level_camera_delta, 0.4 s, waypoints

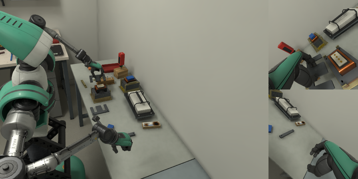R 3 814 617, 0 100 0, 84 0 54, 30, tips 15 25 124, 24 69 126, 6 70 125, -10 40 66, -22 40 59. L -210 874 1323, 3 100 2, -92 4 -38, 24, tips 13 -29 123, 23 -65 124, 7 -70 125, -10 -43 56, -22 -42 51. Base. Camera 1005, 5 59 80, 100 -8 0

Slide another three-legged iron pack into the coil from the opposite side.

R500500500500500500499t500500500m500499500r500500500l500500500 L495539509500496500486t506469486i498514495m498515494r500500500l501502501 B500500500
